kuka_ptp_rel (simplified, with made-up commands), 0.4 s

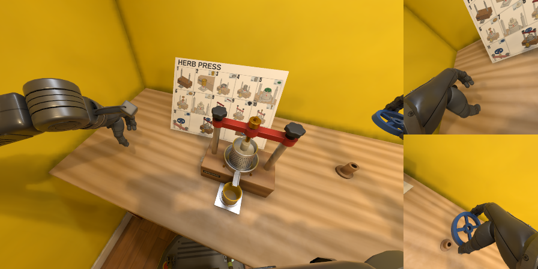R joints 133 102 -92 114 73 -97 34, 328 -545 234, 1 0 -100, 87 -49 1, 84, tips 15 -2 126, 24 97 126, 6 97 126, -10 42 56, -22 42 51. L joints 103 60 -87 133 65 -84 73, 418 200 144, 0 1 -100, -100 0 0, 52, tips 15 -13 125, 24 -80 126, 7 -80 125, -10 -40 66, -22 -40 60. Torso joints 262. Base. Head -5 45. Camera 103 -8 489, 65 -6 -76, -8 -100 0

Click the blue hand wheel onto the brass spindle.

R: PTP_REL {A1 -0.10, A2 -4.84, A3 4.15, A4 6.86, A5 10.92, A6 -0.29, A7 -0.77}
R: GRIP(69.4)
